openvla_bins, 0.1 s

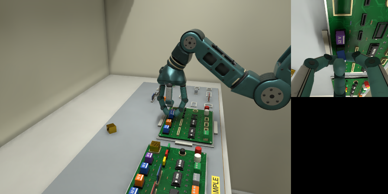R 82 51 737, -5 99 12, 69 13 -72, 17, tips 0 -9 150, 18 10 153, 17 -10 115. Base. Camera 388, 0 -92 -38

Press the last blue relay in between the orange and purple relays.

128 128 129 111 127 133 3 128 128 128 128 128 128 128 128 128 128 128 128
